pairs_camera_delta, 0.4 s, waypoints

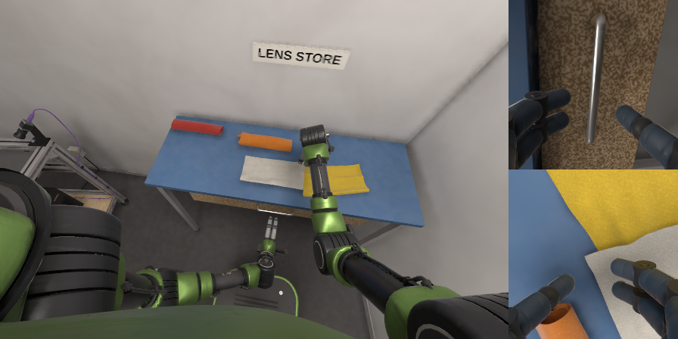R 220 -54 913, 1 47 88, -42 80 -42, 32, tips 0 -25 146, 12 24 147, -12 24 147. L 78 233 931, 21 -74 64, -4 65 76, 40, tips 0 29 145, 12 -28 146, -12 -29 146. Base. Camera 1670, 0 -51 -86

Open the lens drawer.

R: position x=+0 y=+0 z=+0 grip=-1 thumb thumb_x=+0 thumb_y=+0 thumb_z=+0 index index_x=+0 index_y=+0 index_z=+0 middle middle_x=+0 middle_y=+0 middle_z=+0 | L: position x=+11 y=-36 z=+31 rotation rx=+0.0 ry=-1.2 rz=-2.0 grip=-11 thumb thumb_x=+0 thumb_y=-5 thumb_z=+0 index index_x=+0 index_y=+3 index_z=+0 middle middle_x=+0 middle_y=+5 middle_z=+0 | base forward=+0 left=+0 turn_left=+0.0
